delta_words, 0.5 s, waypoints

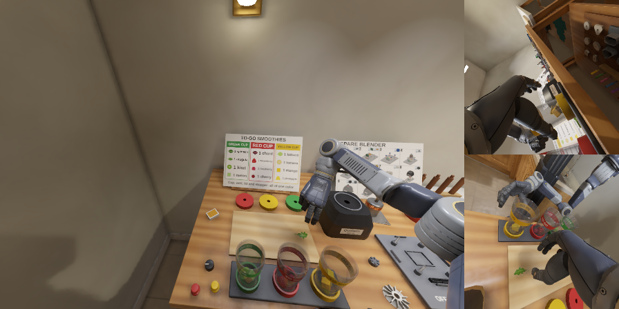R 285 458 365, 0 100 -1, -64 0 -76, 40, tips 15 19 124, 23 74 125, 6 74 125, -10 40 65, -21 39 59. L 276 548 132, 8 18 98, -100 0 8, 96, tips 15 12 123, 21 -106 124, 4 -106 125, -13 -107 122, -27 -102 104. Base. Camera 613, 0 50 87, 100 0 0

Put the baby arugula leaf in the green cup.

R right 1 down 94 away 17 ccw 20 open 1t500500500i500500500m500501499r500500500l500500499 L up 1t500500500i500500500m500500500r500500500l499497498 B500500500
